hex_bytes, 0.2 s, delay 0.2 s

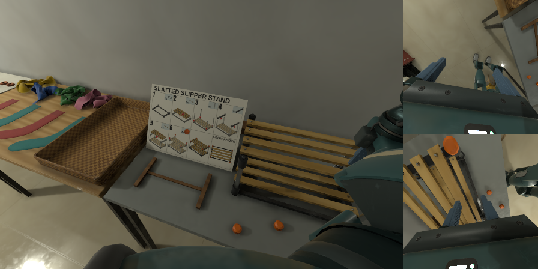R 380 345 252, 0 100 0, -45 0 -89, 46. L -447 262 114, 0 100 0, 90 0 43, 110. Base. Camera 1407, 0 67 74, 100 0 0

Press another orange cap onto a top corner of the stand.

6EA9009C8807812765959800800800800800800000800800800
